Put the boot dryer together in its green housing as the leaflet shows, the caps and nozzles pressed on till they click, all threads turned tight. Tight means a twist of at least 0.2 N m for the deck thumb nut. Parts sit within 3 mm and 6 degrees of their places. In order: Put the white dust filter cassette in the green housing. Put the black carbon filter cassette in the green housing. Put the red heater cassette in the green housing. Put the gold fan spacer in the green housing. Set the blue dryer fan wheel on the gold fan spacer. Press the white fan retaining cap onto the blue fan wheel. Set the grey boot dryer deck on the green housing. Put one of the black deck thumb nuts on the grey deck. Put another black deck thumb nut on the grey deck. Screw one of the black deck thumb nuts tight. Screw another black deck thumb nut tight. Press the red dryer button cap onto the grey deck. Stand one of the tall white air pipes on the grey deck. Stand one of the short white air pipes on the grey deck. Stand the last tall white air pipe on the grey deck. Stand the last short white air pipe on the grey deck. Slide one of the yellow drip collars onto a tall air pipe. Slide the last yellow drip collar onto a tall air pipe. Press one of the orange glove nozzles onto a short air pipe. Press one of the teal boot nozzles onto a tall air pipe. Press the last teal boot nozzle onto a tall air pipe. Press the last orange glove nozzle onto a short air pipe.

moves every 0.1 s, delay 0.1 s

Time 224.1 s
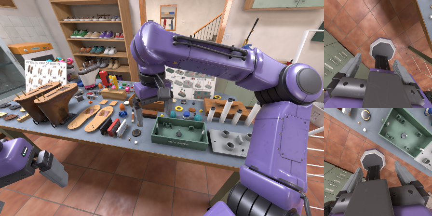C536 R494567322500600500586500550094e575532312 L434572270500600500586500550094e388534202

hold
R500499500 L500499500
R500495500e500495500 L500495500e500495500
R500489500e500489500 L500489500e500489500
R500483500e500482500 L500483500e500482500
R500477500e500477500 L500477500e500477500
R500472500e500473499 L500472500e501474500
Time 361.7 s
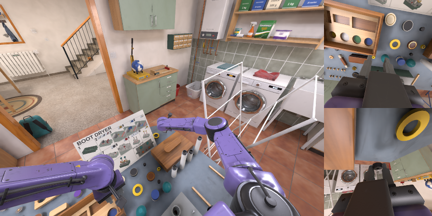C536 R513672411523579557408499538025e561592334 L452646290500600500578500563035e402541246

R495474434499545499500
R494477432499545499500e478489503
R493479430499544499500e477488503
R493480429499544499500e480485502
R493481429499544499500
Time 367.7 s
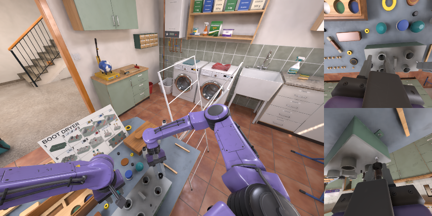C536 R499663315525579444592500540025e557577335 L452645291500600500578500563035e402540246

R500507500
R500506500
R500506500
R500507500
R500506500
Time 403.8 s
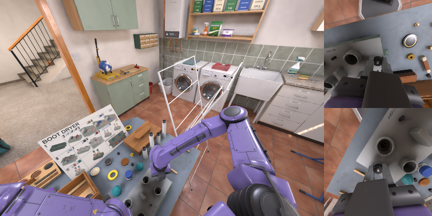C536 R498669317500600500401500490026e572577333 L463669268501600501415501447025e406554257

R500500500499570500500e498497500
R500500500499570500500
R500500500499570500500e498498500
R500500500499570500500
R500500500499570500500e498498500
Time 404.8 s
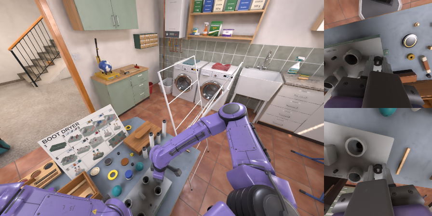C536 R498669317500600500542500591026e570573333 L463669268501600501415501447025e406554257

R500500500499568500500
R500500500499562500500
R500500500500492500500e500500500 L500500500500500500500
hold
hold
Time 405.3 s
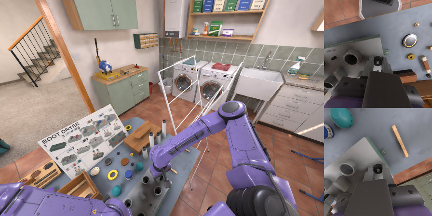C536 R498669317500600500581500559026e569572333 L463669268501600501415501447025e405553257

hold
hold
R500500500500507500500 L500500500500509500500
R500500500500517500500 L500500500500519500500
R500500500500528500500 L500500500500529500500
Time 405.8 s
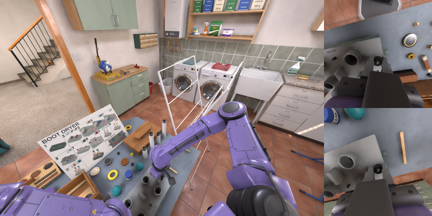C536 R498669317500600500571500570025e569572333 L463669268501600501413501451025e405553257

R500500500500536500500e499498500 L500500500500535500500e495504499
R500500500500537500500 L500500500500535500500
R500500500500533500500 L500500500500531500500
R500500500500522500500 L501500500501521500500
hold
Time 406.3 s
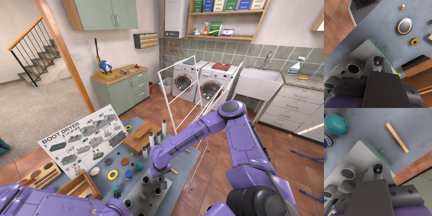C536 R498669317500600500595500532026e569571333 L463669268501600500400501494025e404555257

L501500500
hold
L501500500500502500500
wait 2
R500499500500501500510 L501499500500501500510
R500497501 L500497500
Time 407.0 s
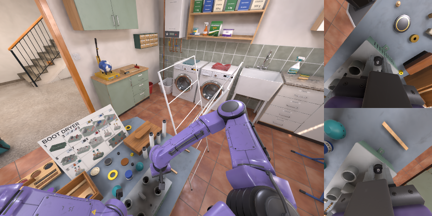C536 R498669317500600500596500527025e568571333 L463669268501600501400501500025e404555257

R500488504501500501500 L498488501499497500500
R501479510502499501500e512493495 L492479503499492500500
R502473527505498502500e520491493 L478474508498480500500
R503472545508497502500e523493491 L463475512497469499500e472482464
R504475559509496503500e524495491 L452479516496461499500e468487460
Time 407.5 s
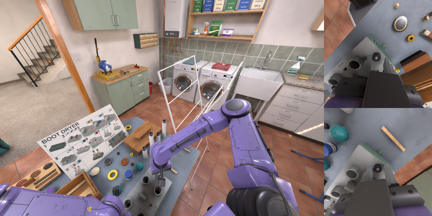C536 R499662322498600503596501527035e574568331 L459662269501600499401501487035e399549250

R504478566510495503513e521498491 L447483518496458498500e469492458
R504479568511495503500e518500492 L446485519496457498500e474494461
R504481569511495503500e514501494 L445486520496457498500e478496463
R505481569511495503500e511502495 L445487520496457498500e481498466
R504482568511495504500e509502496 L445488520497457497500
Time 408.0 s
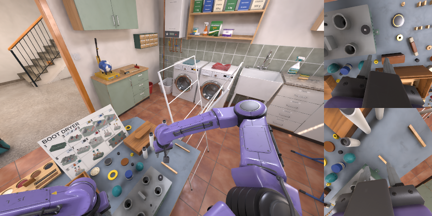C536 R500653349493598517594501534048e581568328 L437655277506600495426501433035e388546233

R504483564510496504500e507501497 L445489520497457497500
R503485558509496504500e503502499 L445490520498457497500
R503489545508497503500e501502500 L444491519498458497500
R502492532506498502500e501502500 L443492517499458496503
R501495518 L442494515500457496500
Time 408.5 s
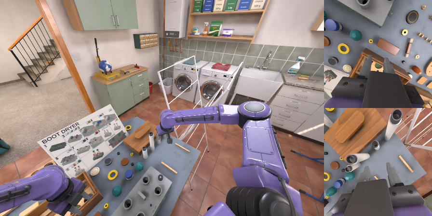C536 R502647372487595528592500540048e583568327 L417651285512599497473500404035e384547224

L441496513500457496500
L441499511501457496500
R500500500 L440500510501458496500
L439502507502457497500
L439504504502457497500e493509488
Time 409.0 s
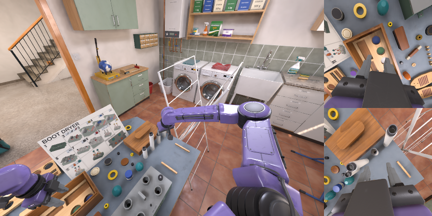C536 R502646376486594531592500540048e583569327 L392650291518598507535500406038e380549217

L439507501503457497500
L439509499503458497500
L438511496503458498500
L439512494504457499500
L440514492504457499500
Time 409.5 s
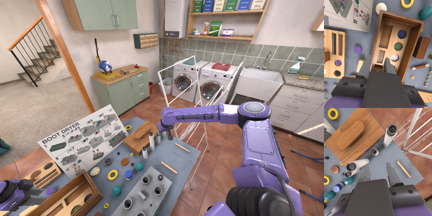C536 R502646376486594531592500540048e583569327 L367653291514597521583500444038e378553213

L440515490504457499500
L440517487504457500500
L440518485505457501500
L441519484505457502500
L441519483504457502500
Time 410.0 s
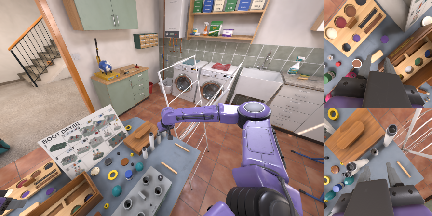C536 R502646376486594531592500540048e583569327 L339660286497595531600500509038e376557213

L442520483504457502500
L442521482504457502500
L442522482504457503500
L443523482503458504500
L447524483503460504500
